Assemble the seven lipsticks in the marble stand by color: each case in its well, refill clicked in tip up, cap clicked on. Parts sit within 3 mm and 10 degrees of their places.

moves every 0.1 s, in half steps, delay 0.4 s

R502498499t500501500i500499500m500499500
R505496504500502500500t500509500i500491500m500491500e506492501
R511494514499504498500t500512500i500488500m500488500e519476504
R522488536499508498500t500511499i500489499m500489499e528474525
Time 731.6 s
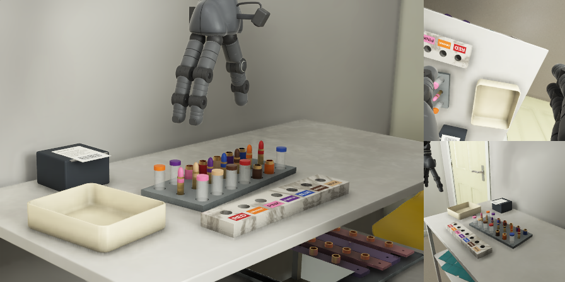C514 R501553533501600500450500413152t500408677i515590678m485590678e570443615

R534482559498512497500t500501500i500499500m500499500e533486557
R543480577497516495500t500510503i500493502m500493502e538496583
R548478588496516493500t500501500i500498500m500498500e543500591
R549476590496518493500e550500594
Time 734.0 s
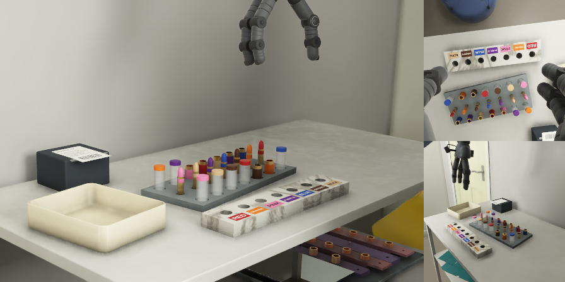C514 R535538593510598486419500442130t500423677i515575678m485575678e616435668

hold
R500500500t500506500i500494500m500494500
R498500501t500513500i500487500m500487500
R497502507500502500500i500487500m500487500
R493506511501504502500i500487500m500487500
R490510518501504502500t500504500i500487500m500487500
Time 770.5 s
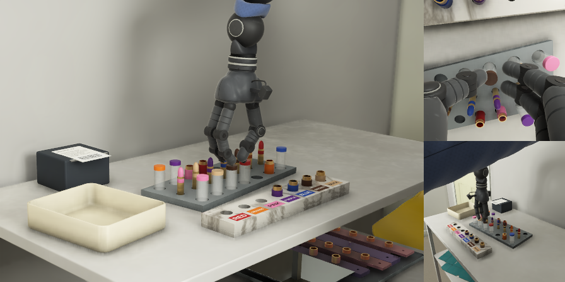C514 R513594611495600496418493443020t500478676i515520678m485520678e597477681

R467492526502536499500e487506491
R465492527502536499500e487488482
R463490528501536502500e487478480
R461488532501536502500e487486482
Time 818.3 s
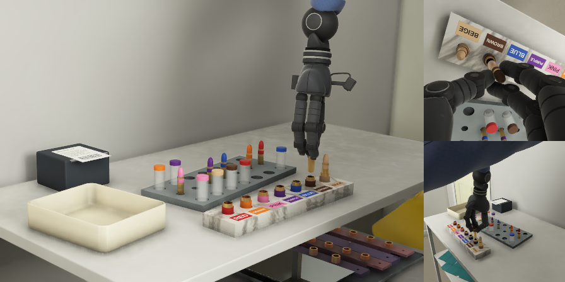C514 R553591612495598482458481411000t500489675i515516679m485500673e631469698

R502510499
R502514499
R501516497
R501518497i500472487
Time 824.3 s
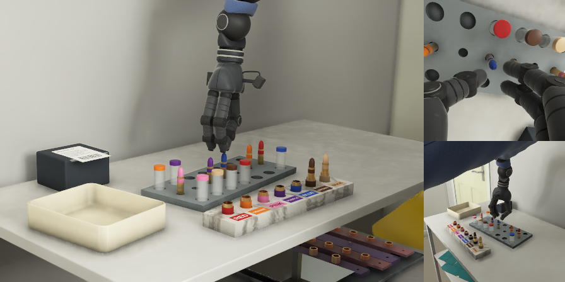C514 R507595634493599486455484412020t500478677i515521678m485521678e608472687

R502510499
hold
hold
Rt500504500i500495500m500496500
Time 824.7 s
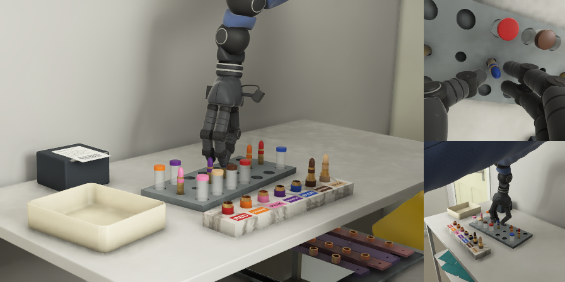C514 R507602634493599486455484412020t500478677i515521678m485521678e606476688

R501498497t500505500i500494500m500495500
Rt500505500i500494500m500495500
Rt500505500i500494500m500495500
Rt500505500i500494500m500495500
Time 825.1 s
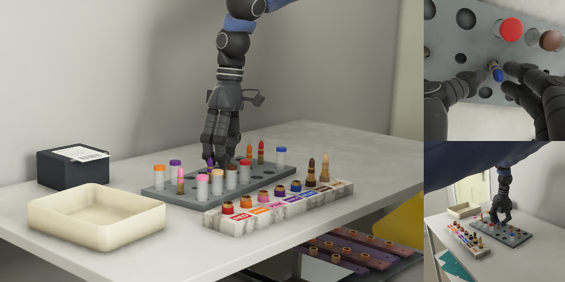C514 R507604634493599486455484412020t500478677i515521678m485521678e606477688

Rt500501500i500499500m500495500
Rm500495500
Ri500499499m500495500
Rt500507497i500492497m500497498
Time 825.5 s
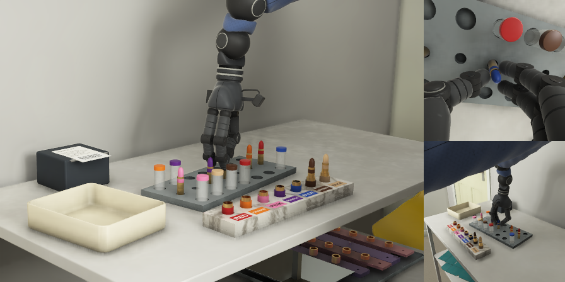C514 R507604634493599486455484412009t500484677i515515679m485515678e606477688

Rt500517493i500485494m500491495
Rt500526487i500478490m500485491
Rt500525486i500476489m500485492
Rt500523488i500475489m500490495
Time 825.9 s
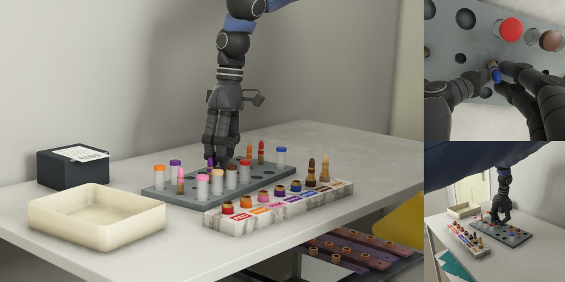C514 R507604634493599486455484412006t500484677i515515679m485509678e606477688

Ri500474488
hold
Rt500521489
R501494497
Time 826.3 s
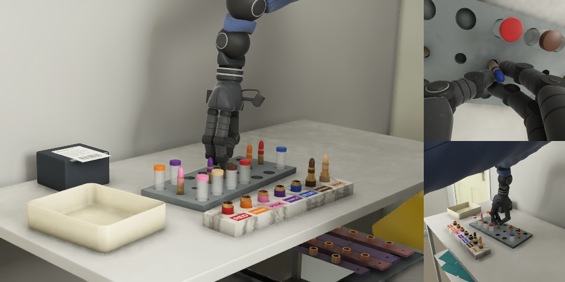C514 R507604634493599486455484412000t500489675i515515679m485500673e606477688

R501478497
R501458497
R504434495
R513420487e518460496
R534428467e525460498
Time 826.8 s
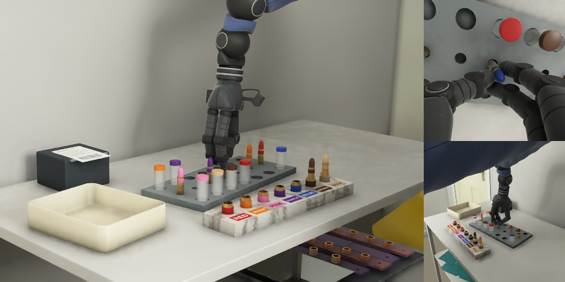C514 R507604634493599486455484412000t500489675i515515679m485500673e606477688

R558452449499498498500e529472505
R574478437e529490512
R581494430498498497500e524500516
R586508427498496497500e518506514
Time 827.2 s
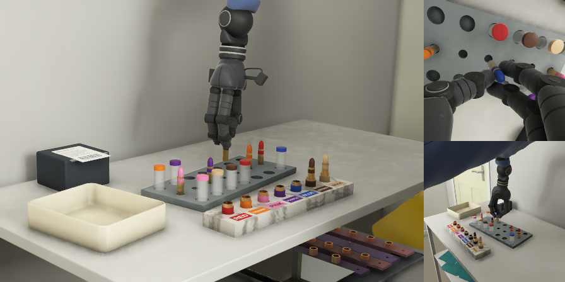C514 R509590633493599486455484412000t500489675i515515679m485500673e610471688

R585510428496496498500e517508513
R583510429e515510512
R576510433496498498500e508510509
R556514451
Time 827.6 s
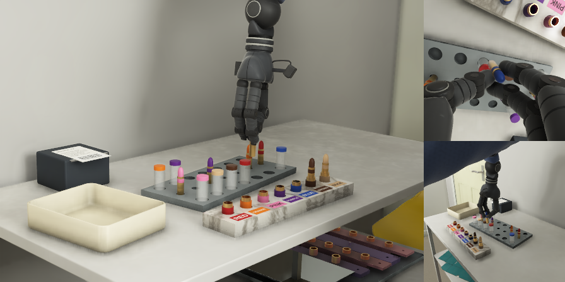C514 R525586619494599485456484411000t500489675i515515679m485500673e616466689

R533516470
R514512484499498498500i500473487
hold
hold
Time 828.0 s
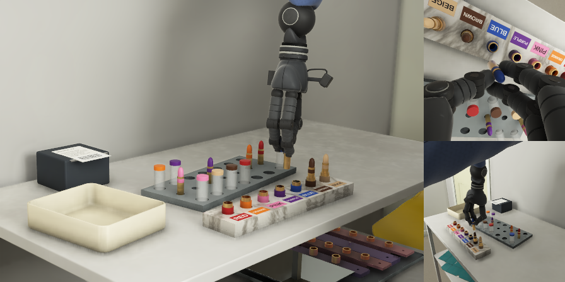C514 R541589606494598484458483411000t500489675i515515679m485500673e619467691

R501496497
hold
R503504498
R503512498
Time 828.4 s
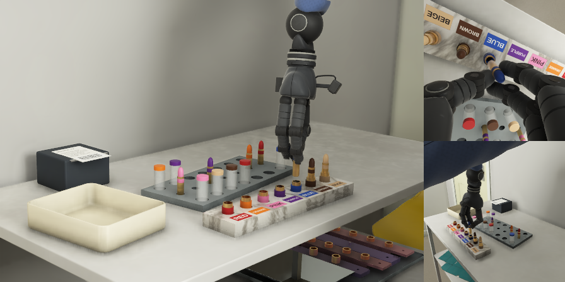C514 R544591603495598483459483411000t500489675i515515679m485500673e618468692

R503514498
R501510497
R501508497
R501510497
R501514497
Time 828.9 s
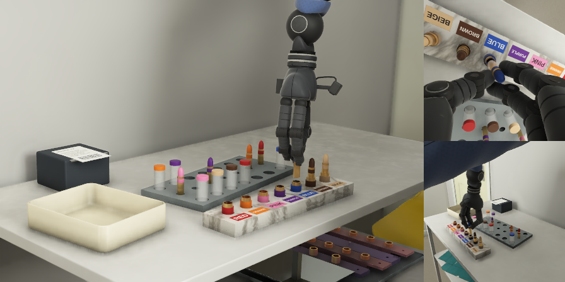C514 R544592603495598483459482411000t500489675i515515679m485500673e618469692

R501518497
R501518497
R502518499e497510502
R502518499
